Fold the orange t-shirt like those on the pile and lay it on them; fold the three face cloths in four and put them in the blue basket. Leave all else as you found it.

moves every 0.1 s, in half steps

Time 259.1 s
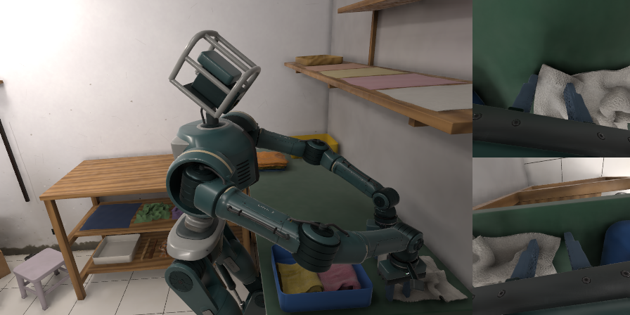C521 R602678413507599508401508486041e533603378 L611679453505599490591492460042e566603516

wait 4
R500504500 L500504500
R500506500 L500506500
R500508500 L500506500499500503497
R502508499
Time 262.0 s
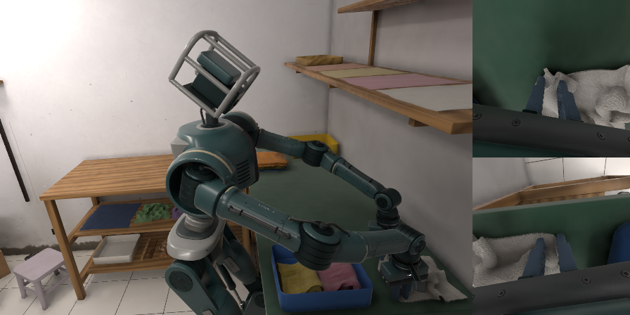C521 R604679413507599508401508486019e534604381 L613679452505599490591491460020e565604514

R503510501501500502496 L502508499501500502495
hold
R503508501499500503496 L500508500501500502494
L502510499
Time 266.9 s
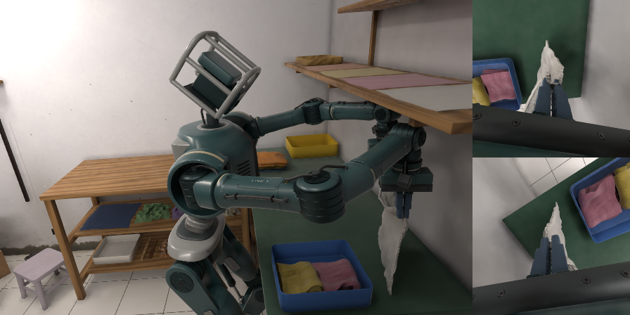C521 R600612419508600498404508525004e533571377 L613611470510599498596490474004e568568533

B495521521
R500490509 L499498507 B493526527
L500500500 B492529531
B492531534
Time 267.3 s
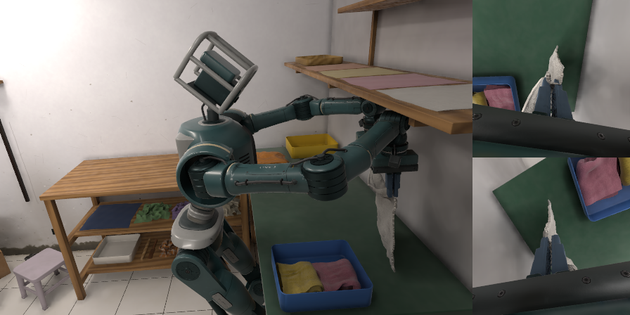C521 R604610443510600499402510517004e540570394 L613611495510599498598490483004e563568551

B491533536
B491534537
B491534537
B492531534
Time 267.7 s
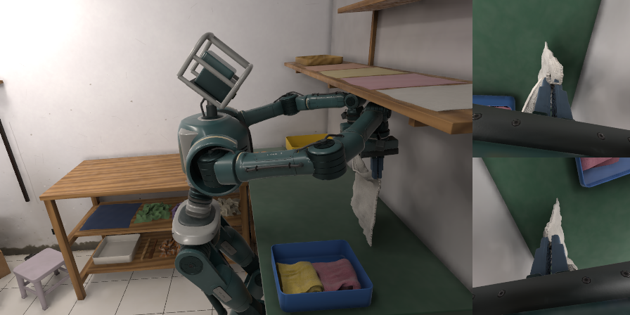C521 R605610474510600500401510506004e548570417 L609611527510599499599490494004e553568577

B493528530
B494524526
B496518520
B497512513
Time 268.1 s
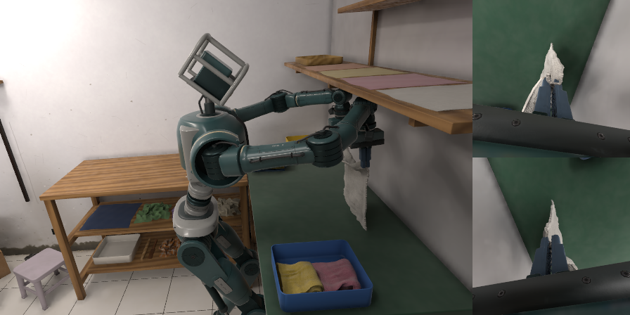C521 R605610494510600500400510499004e552570435 L604611547510599500599490501004e544568594

B499506506
R501500497
hold
hold
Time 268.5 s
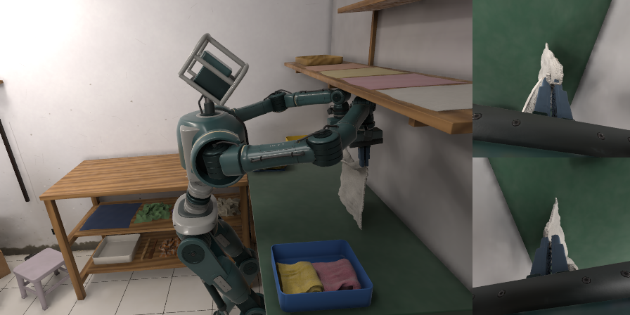C521 R605610495510600500400510498004e553570438 L604611548510599500599490501004e542568596

hold
hold
L500500500
hold
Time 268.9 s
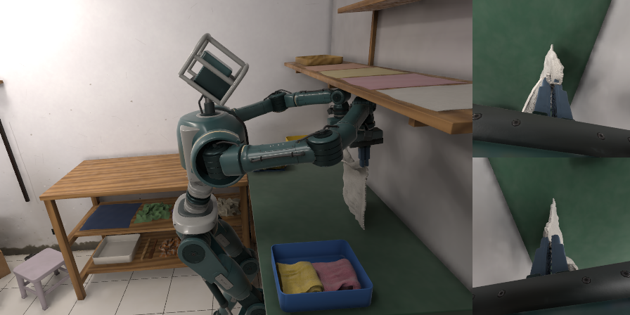C521 R605610495510600501400510498004e553570437 L604611548510599500599490501004e542568596

hold
hold
hold
hold
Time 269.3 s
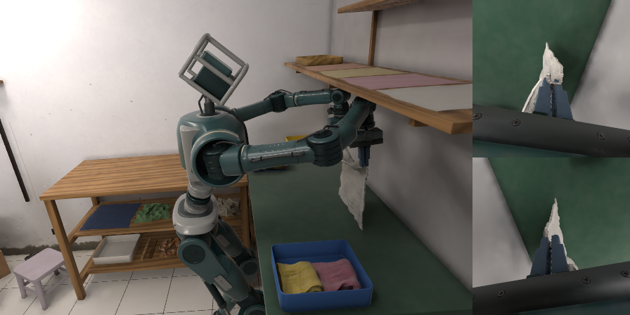C521 R605610495510600501400510498004e553570438 L604611548510599500599490501004e542568596

hold
hold
hold
hold
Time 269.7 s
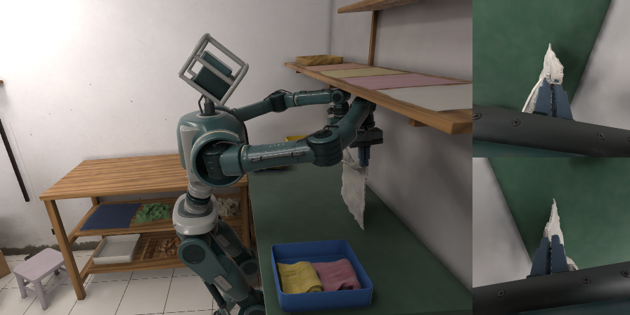C521 R605610495510600500400510498004e553570438 L604611548510599500599490502004e542568596

hold
hold
hold
hold
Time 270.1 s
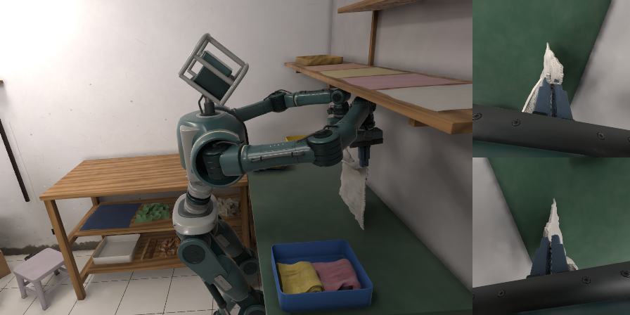C521 R605610495510600500400510498004e553570438 L604611548510599500599490502004e542568596

hold
hold
hold
hold
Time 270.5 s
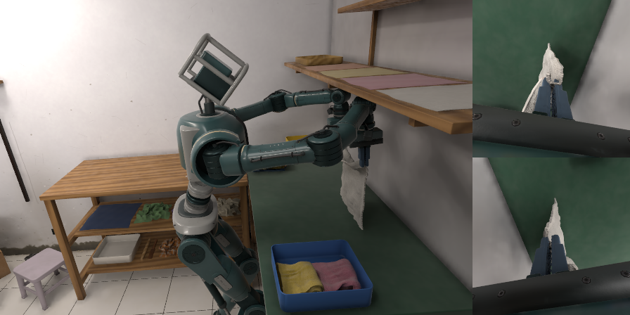C521 R605610495510600500400510498004e553570438 L604611548510599500599490501004e542568596

hold
hold
hold
hold
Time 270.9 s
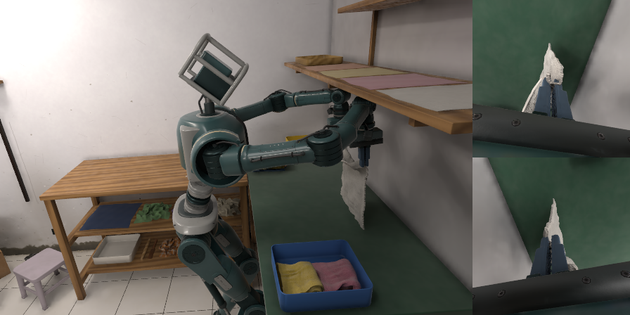C521 R605610495510600500400510498004e553570438 L604611548510599500599490501004e542568596

hold
hold
hold
hold
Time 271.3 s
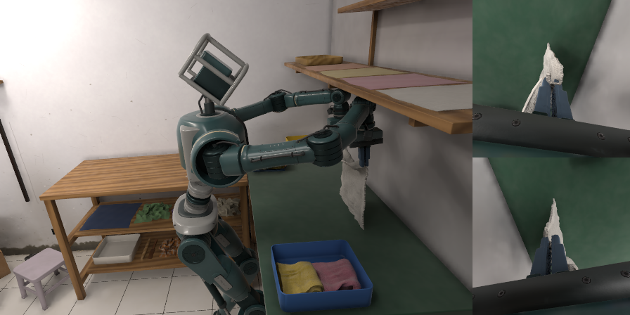C521 R605610495510600500400510498004e553570438 L604611548510599500599490501004e542568596

hold
hold
hold
hold
hold
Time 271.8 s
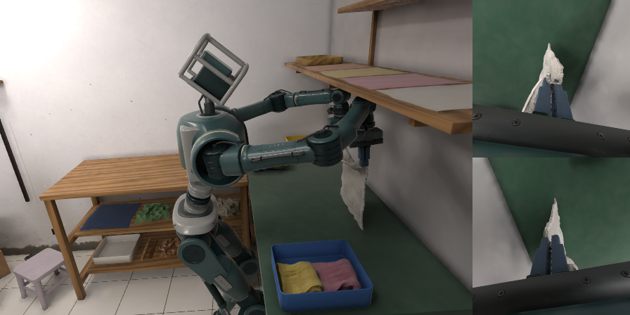C521 R605610495510600500400510498004e553570438 L604611548510599500599490501004e542568596

R494500505 L494500510
R485502511 L485500520
R476502520 L478502533
R470502525 L473500542
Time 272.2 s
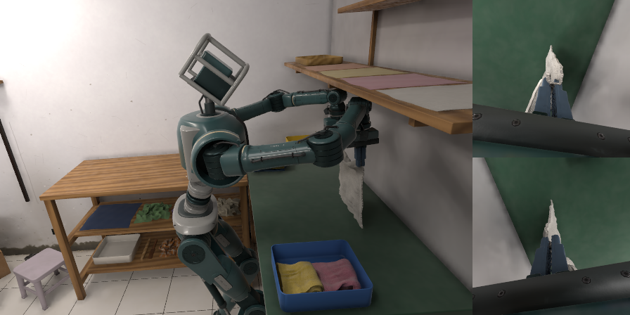C521 R601611498510600501400510498004e553570437 L600612552510599501599490501004e541569601

R466504527 L469502541
R465508524 L465502539
R461514516 L462508527
R459518511 L461514516
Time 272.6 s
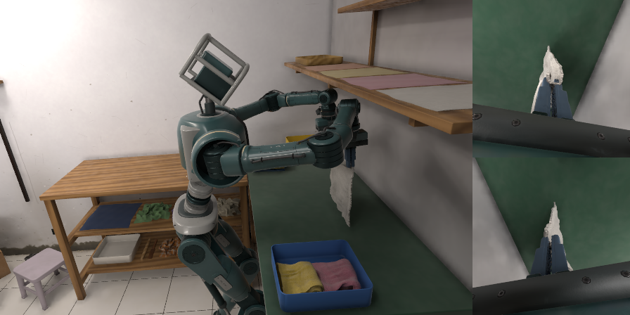C521 R594613502510600500401510498004e553571437 L593614559511599500599489502004e536570612

R458522509 L458524509
R464528504 L463530506e482506528
R470534501 L469534504
R470536501 L470536501
